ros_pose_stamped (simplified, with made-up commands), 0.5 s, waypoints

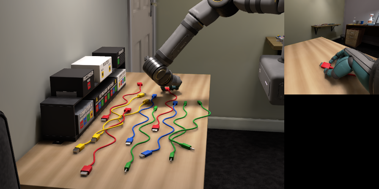R 482 -285 769, 34 -64 -69, -88 -47 1, 11, tips 15 24 103, 14 58 105, 5 37 60. Base. Camera 320 1162 1165, 17 -95 -28, -98 -18 -1
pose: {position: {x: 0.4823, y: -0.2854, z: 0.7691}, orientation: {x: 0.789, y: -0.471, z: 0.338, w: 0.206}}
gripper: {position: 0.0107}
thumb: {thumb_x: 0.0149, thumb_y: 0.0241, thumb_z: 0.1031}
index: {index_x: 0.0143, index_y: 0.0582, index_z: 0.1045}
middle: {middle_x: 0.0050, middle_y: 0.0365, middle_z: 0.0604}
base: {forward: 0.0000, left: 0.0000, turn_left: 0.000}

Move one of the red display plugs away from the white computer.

pose: {position: {x: 0.4835, y: -0.2852, z: 0.7675}, orientation: {x: 0.790, y: -0.471, z: 0.336, w: 0.201}}
gripper: {position: 0.0162}
thumb: {thumb_x: 0.0125, thumb_y: 0.0199, thumb_z: 0.1044}
index: {index_x: 0.0125, index_y: 0.0610, index_z: 0.1048}
middle: {middle_x: 0.0050, middle_y: 0.0365, middle_z: 0.0571}
base: {forward: 0.0001, left: 0.0000, turn_left: 0.000}
